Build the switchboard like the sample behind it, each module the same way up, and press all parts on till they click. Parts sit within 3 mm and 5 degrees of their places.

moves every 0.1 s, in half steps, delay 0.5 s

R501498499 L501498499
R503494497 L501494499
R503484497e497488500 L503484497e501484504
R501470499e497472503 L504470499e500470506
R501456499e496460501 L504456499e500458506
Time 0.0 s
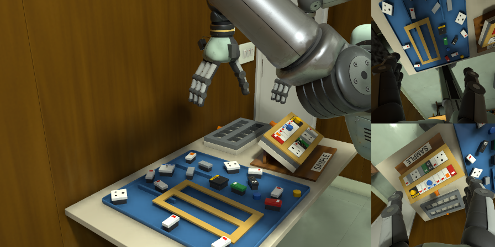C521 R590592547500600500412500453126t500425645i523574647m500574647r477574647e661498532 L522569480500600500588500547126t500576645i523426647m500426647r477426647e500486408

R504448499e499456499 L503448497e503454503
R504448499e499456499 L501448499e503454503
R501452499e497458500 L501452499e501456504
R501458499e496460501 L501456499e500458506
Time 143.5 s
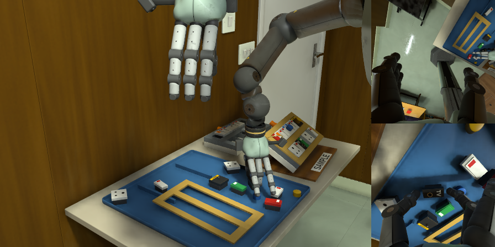C521 R549644501500600500515500401055t500463645i523603629m500536647r477602629e581539558 L506537395500600499528500596126t500576645i523426647m500426647r477426647e542455329

Rt500505500m500494500
Rt500501499m500497499
Rt500507498i500499501m500489497r500499501
Rt500514496i500496504m500479493r500496503
Rt500520494i500494505m500471489r500494505
Ri500493506r500494505
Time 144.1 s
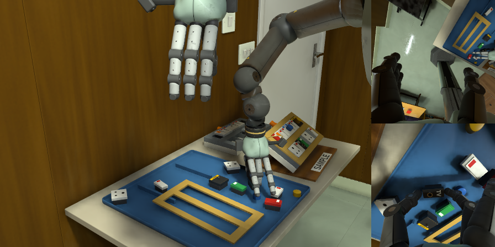C521 R549644501500600500515500401044t500468645i523603629m500530647r477602629e581539558 L506537395500600499528500596126t500576645i523426647m500426647r477426647e542455329

R501496499t500520494i500494505m500472489r500494505
R503484500i500494505r500494505
R500468503500502500500i500494505r500493505
R498450516500512500500
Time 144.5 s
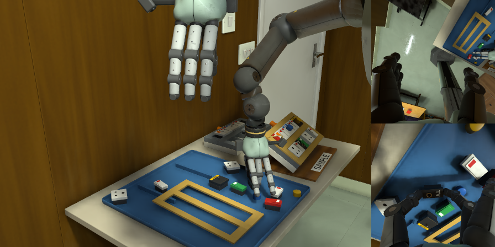C521 R549644501500600500515500401039t500470644i523599632m500527646r477599632e581539558 L506537395500600499528500596126t500576645i523426647m500426647r477426647e542455329

R493438534500524500500e518458522
R490444565500542500500i500499501r500497502e539452532
R486458590500558500500
R486470599500566500500
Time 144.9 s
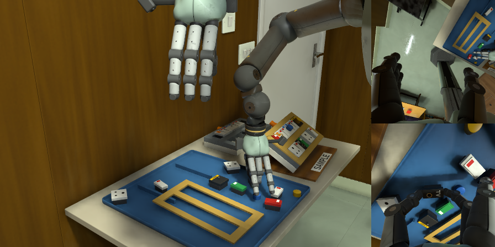C521 R549641501500600500515500401039t500470644i523592638m500527646r477592638e581537559 L506537395500600499528500596126t500576645i523426647m500426647r477426647e542455329

R487478600500570500500
R490484595500570500500
R493486589501568501500
R497488588501568501500
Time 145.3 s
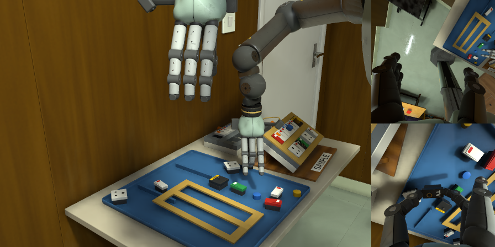C521 R546630514500600500485500401039t500470644i523588640m500527646r477588641e589529565 L506537395500600500527500596126t500576645i523426647m500426647r477426647e542455329

R502490584500566500500
R505492584500568500500
R509496577500566500500
R511496575503568500500
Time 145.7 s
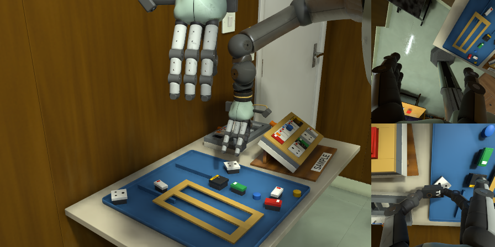C521 R543626536500600500436500423039t500470644i523589640m500527646r477587641e601525570 L506537396500600499528500596126t500576645i523426647m500426647r477426647e542455329

R513498573503570500500e517492503
R516500570501568501500e517492503
R519500567500566500500
R525504564500568500500
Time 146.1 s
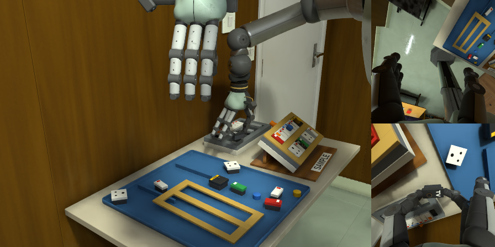C521 R544625554500600499407500464039t500470644i523589640m500527646r477587641e609524572 L506537396500600499527500596126t500576645i523426647m500426647r477426647e542455329

R527506560501568501500
R525510550501558501500
R520512539500546500500
R515516524500530500500
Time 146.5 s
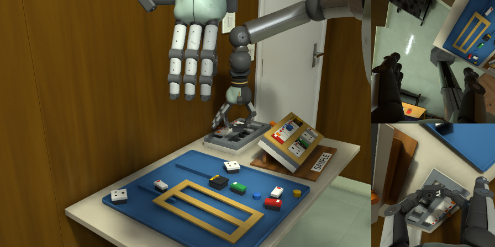C521 R547625571500600500401500516039t500470644i523589640m500527646r477587641e613522573 L506537396500600499528500596126t500576645i523426647m500426647r477426647e542455329

R510518510500514500500
R506514503501506499500
R501506499
R502500496501500501500
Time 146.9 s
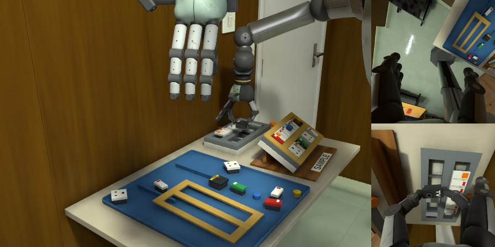C521 R552628583500600500418500558039t500470644i523589640m500527646r477587641e617523573 L506537396500600499528501596126t500576645i523426647m500426647r477426647e542455329

hold
hold
hold
hold
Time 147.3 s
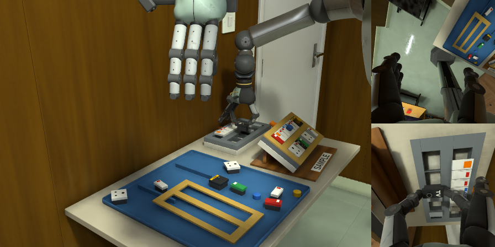C521 R553631585500600500423500563039t500470644i523589640m500527646r477587641e616524573 L506537396500600499527501596126t500576645i523426647m500426647r477426647e542455329

hold
R500498497
hold
hold
R502496496
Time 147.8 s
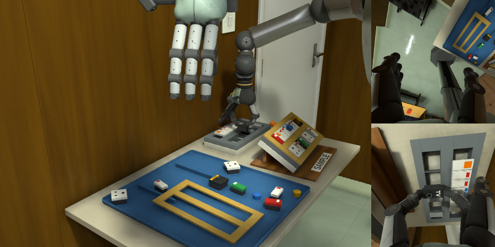C521 R553631584500600500423500563039t500470644i523589640m500527646r477587641e617524573 L506537396500600499528501596126t500576645i523426647m500426647r477426647e542455329

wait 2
Ri500504497r500504497
Rr500506496
Ri500504497r500506496
Ri500506495r500507495
Ri500506495r500504497
Ri500507494r500504497
Ri500508493r500504497
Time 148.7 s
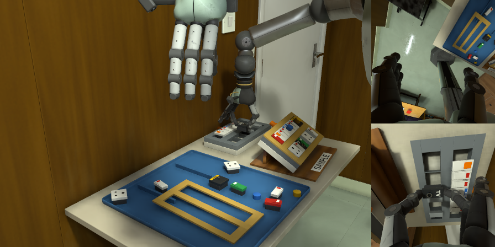C521 R553631584500600500423499563039t500470644i523590639m500527646r477588640e617524573 L506537396500600499528501596126t500576645i523426647m500426647r477426647e542455329

hold
hold
R497508497
R494518497
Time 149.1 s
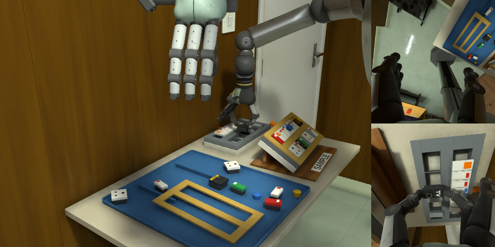C521 R553631584500600500423499563039t500470644i523597634m500527646r477596635e617524573 L506537396500600499528501596126t500576645i523426647m500426647r477426647e542455329

R497518497
R499514499501498499500
R501510499
R503510497500500500500
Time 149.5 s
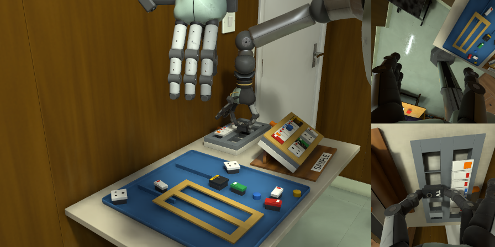C521 R553631584500600501423499563039t500470644i523603628m500527646r477598633e616525573 L506537396500600499528501596126t500576645i523426647m500426647r477426647e542455329

R503510497
R501510499
R501510499
R501512499
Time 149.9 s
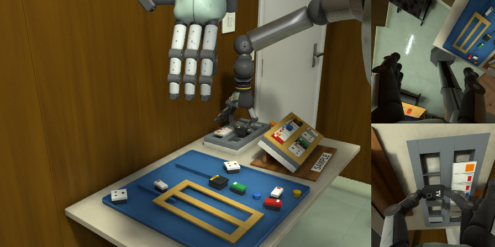C521 R552635584500600501422500563039t500470644i523603628m500527646r477598633e614526572 L506537396500600499527501596126t500576645i523426647m500426647r477426647e542455329

R503510500
hold
hold
R503502500t500515496m500479493r500503498
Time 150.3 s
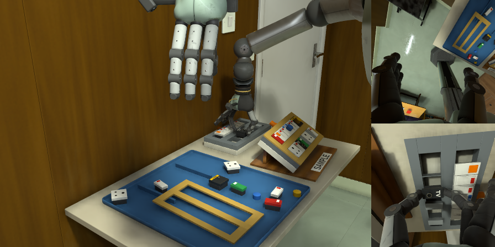C521 R552637584500600501422500563038t500470644i523603628m500527646r477598633e614527572 L506537396500600499528501596126t500576645i523426647m500426647r477426647e542455329

R503500500t500505499m500492498r500501499
Rt500499500m500500501r500499500
R503498500m500500501r500499501
Rt500499500m500501500r500499501
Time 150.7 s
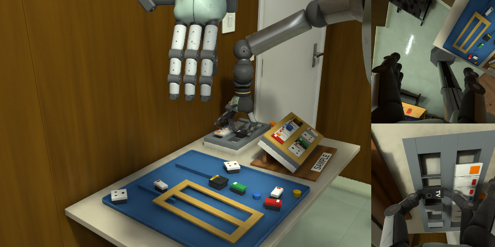C521 R552639584500600501422500563038t500470644i523603628m500526646r477598633e613528572 L506537395500600499527500596126t500576645i523426647m500426647r477426647e542455329

R503496500r500498502
R503484500t500498500m500502499r500499500
R501472499t500497500
R502468496
R502474496t500499500m500502500r500504496
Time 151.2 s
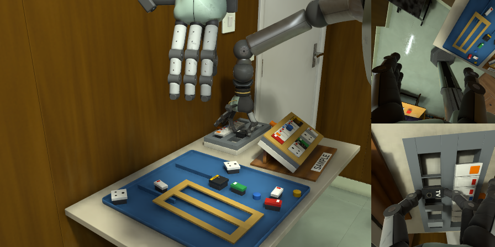C521 R552638584500600501422500563042t500469644i523603628m500529647r477599633e613528572 L506537396500600499528501596126t500576645i523426647m500426647r477426647e542455329

R503484497i500500501m500502501r500507494
Rr500508494
hold
Rr500506495
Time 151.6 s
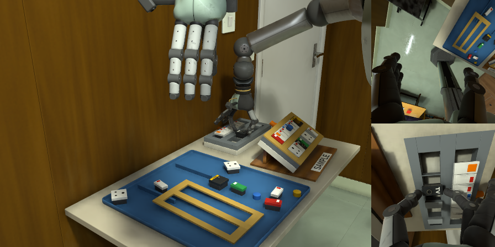C521 R552635584500600501422500563046t500467644i523603628m500530646r477594636e615526572 L506537396500600499528501596126t500576645i523426647m500426647r477426647e542455329

R500498497t500501500m500498500
R500498497499500499500t500505501m500495500
R500498497496500496500t500508501m500492500
R499498499496500496500t500510500m500489500e476498498
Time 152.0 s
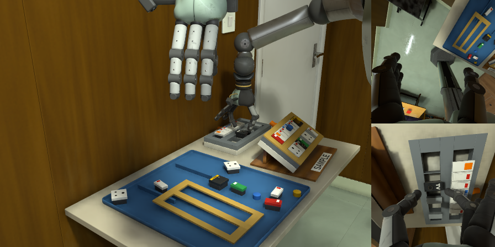C521 R552632584500600501422500563049t500466644i523603628m500532646r477598633e616525572 L506537396500600499528501596126t500576645i523426647m500426647r477426647e542455329

R499498499496500496500t500512500m500488500
R501498499496500496500t500503499i500499501m500496499
R503498497496500496500t500506498i500496503m500492497r500498502
Rt500502500i500499500m500498500r500500499 L503498497
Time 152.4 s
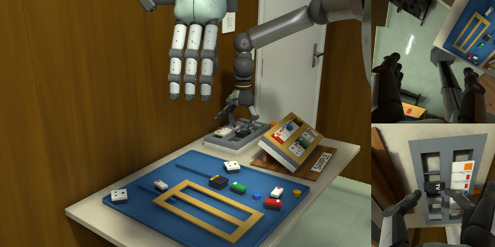C521 R552632584501600500422501563044t500468645i523603629m500530647r477603629e614526572 L506537396500600499528501596126t500576645i523426647m500426647r477426647e542455329

R501498499t500504501i500501499m500498501
Rr500501499
Rt500502499i500501500m500496499r500502498
Rt500501500i500500501m500499500r500503497
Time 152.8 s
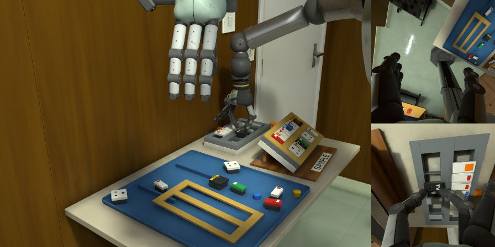C521 R552633584505600496422506563024t500477645i523603629m500519646r477603629e611525572 L506537396500600499527501596126t500576645i523426647m500426647r477426647e542455329

R501502499r500504496
R501510499m500502501r500504496
R503516497i500501499
R503524497
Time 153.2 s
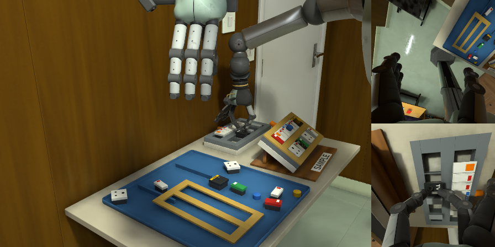C521 R552633584505600495422507563018t500481645i523603629m500517646r477599632e610526572 L506537396500600499528501596126t500576645i523426647m500426647r477426647e542455329

R503532497
R503534497t500502500
R503530497t500504499i500501499m500501501r500503497
R501522499t500505498i500499501m500496499r500501499
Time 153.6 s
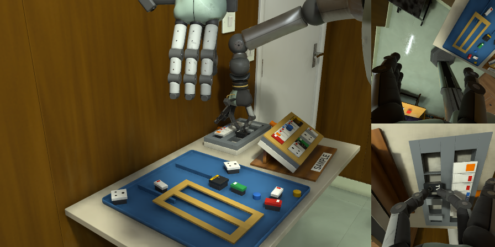C521 R552634585505600495422507563017t500481645i523601631m500516646r477599632e610526572 L506537396500600499528501596126t500576645i523426647m500426647r477426647e542455329

Ri500497503r500499501
Ri500496503m500496500r500498501
Ri500496503r500498501
R501516499m500499501
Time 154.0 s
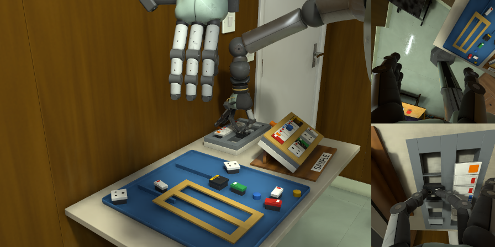C521 R552637584505600496422507563015t500481645i523601630m500513644r477599632e608528571 L506537395500600500528500596126t500576645i523426647m500426647r477426647e542455330

R501494499t500499501i500501500m500506502r500502499
R499470493500498503500t500490501i500504497m500517503r500505496
R491458467503486503500t500482502i500505495m500523503r500506495
R485462432503472503500t500483501i500504496m500519502r500505496
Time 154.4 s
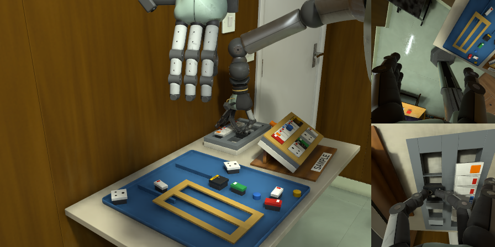C521 R552637584506600495422508563011t500481643i523597634m500510643r477596635e608528571 L506537395500600500528500596126t500576645i523426647m500426647r477426647e542455330

R477474403503460503500i500504496
R469484386501452504500i500502498m500505500e475500496
R467494383501450504500e461504493
R467500383501448504500e452508490
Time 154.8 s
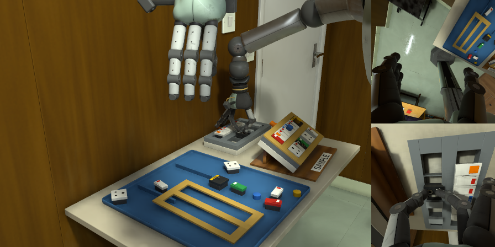C521 R551634583506600495421507561024t500478644i523599633m500519646r477599633e610526572 L506537396500600499527501596126t500576645i523426647m500426647r477426647e542455330

R468506387501448504500e447510487
R469510386498450504500i500503498
R475514403498458504500
R481520422500466503500i500504496
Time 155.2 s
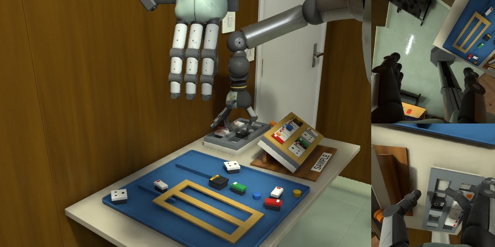C521 R546629562504600499406504533052t500464645i523598633m500534647r477603629e607526571 L506537395500600499527500596126t500576645i523426647m500426647r477426647e542455329

R489522450499478501500i500504497
R495522474499490501500
R499516490
R501508499
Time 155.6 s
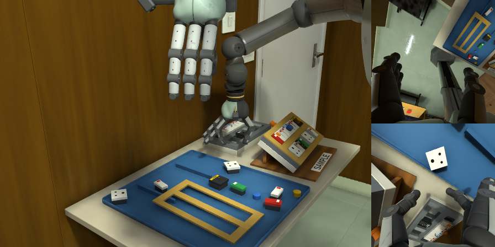C521 R538631537501600500400501496053t500464645i523598633m500535647r477603629e595529568 L506537396500600499528501596126t500576645i523426647m500426647r477426647e542455329

hold
hold
hold
hold
